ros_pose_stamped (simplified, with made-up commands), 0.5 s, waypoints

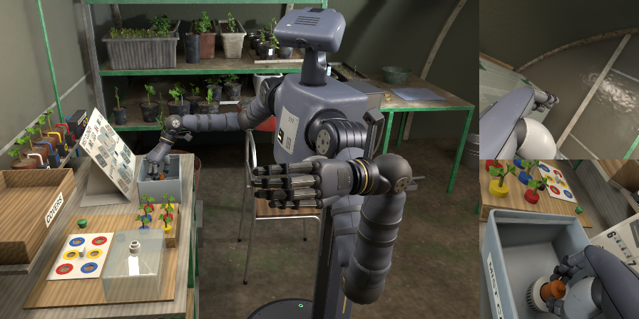R 476 -426 69, -1 -1 -100, 84 55 -1, 20, tips 15 29 124, 24 63 125, 7 64 125, -9 40 60, -21 40 54. L 360 487 530, 86 -49 -13, -50 -79 -36, 96, tips 15 12 123, 21 -106 124, 4 -106 125, -13 -107 122, -28 -104 102. Base. Camera 564 1028 828, -25 -87 -43, -96 27 0
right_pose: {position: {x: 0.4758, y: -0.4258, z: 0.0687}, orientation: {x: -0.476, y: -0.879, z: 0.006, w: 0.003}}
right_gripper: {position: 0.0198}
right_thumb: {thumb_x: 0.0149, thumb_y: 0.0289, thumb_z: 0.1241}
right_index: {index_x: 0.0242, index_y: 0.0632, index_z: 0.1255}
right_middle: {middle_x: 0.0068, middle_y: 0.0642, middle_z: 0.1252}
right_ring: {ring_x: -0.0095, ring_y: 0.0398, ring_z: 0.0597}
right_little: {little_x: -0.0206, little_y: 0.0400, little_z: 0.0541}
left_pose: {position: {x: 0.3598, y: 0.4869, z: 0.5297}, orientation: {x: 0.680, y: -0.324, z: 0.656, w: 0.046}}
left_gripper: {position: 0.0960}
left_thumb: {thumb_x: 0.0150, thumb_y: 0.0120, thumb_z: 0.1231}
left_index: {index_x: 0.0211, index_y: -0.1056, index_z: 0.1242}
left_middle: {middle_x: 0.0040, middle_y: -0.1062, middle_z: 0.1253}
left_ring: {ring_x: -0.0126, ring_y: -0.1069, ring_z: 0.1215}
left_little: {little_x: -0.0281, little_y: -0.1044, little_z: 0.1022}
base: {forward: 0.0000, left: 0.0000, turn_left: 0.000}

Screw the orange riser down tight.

right_pose: {position: {x: 0.4760, y: -0.4261, z: 0.0683}, orientation: {x: -0.858, y: -0.513, z: 0.004, w: 0.001}}
right_gripper: {position: 0.0048}
right_thumb: {thumb_x: 0.0171, thumb_y: 0.0510, thumb_z: 0.1165}
right_index: {index_x: 0.0218, index_y: 0.0521, index_z: 0.1223}
right_middle: {middle_x: 0.0062, middle_y: 0.0533, middle_z: 0.1210}
right_ring: {ring_x: -0.0104, ring_y: 0.0415, ring_z: 0.0561}
right_little: {little_x: -0.0210, little_y: 0.0410, little_z: 0.0509}
left_pose: {position: {x: 0.3603, y: 0.4866, z: 0.5295}, orientation: {x: 0.680, y: -0.324, z: 0.656, w: 0.046}}
